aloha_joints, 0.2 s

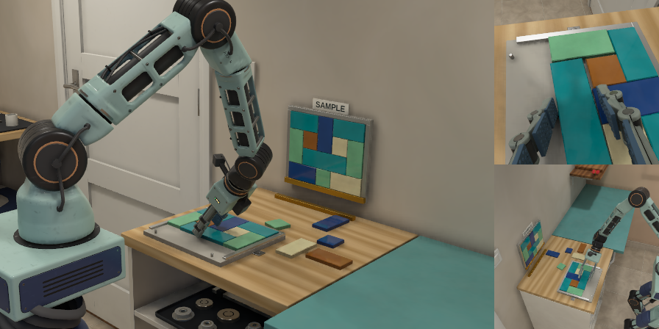R joints 26 46 17 113 -123 -36 -159, 506 92 44, 16 65 -74, 98 -1 20, 54. Torso joints 378. Base. Camera -573 -982 640, 72 63 -28, 66 -75 2
[0.447, 0.804, 0.289, 1.978, -2.140, -0.636, -2.773, 0.39, 0.378, 0.000, 0.000, 0.000]

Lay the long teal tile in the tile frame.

[0.443, 0.808, 0.286, 1.968, -2.144, -0.639, -2.765, 0.39, 0.378, 0.000, 0.000, 0.000]
